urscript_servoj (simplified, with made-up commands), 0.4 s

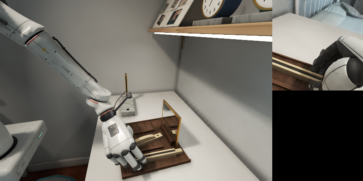R joints -2 22 123 -94 49 155, 627 -134 835, 44 -6 -90, 0 -100 7, 17, tips 22 46 176, 34 85 178, 9 84 178, -14 57 92, -30 56 83. Torso joints 465. Base. Camera 539 -476 1291, 20 88 -42, 97 -23 -2
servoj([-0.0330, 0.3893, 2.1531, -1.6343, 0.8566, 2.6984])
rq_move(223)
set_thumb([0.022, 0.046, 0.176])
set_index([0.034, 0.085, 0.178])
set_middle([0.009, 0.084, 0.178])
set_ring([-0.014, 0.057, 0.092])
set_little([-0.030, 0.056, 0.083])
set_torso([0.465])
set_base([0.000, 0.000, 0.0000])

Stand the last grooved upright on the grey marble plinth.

servoj([-0.0323, 0.3532, 2.1552, -1.5998, 0.8629, 2.6469])
rq_move(252)
set_thumb([0.024, 0.074, 0.167])
set_index([0.032, 0.072, 0.173])
set_middle([0.008, 0.073, 0.172])
set_ring([-0.014, 0.057, 0.086])
set_little([-0.029, 0.057, 0.077])
